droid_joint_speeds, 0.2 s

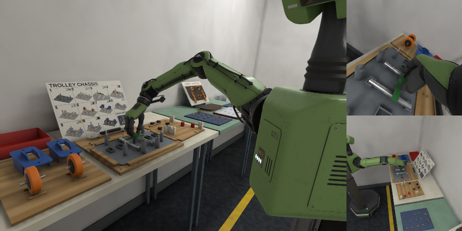R joints -42 123 72 56 82, 502 -452 70, 1 3 -100, 57 82 3, 13, tips 14 33 124, 24 62 125, 6 61 125, -11 43 56. Torso joints 579. Base. Camera 319 361 383, 2 -97 -26, -100 -3 6

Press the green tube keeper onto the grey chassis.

[0.00, 0.01, -0.02, 0.03, 0.02, 1.00, 0.000, 0.000, 0.000, 0.000, 0.000, 0.000, 0.000, 0.000, 0.000, 0.000, 0.000, 0.000, -0.014, 0.000, 0.000, 0.00]
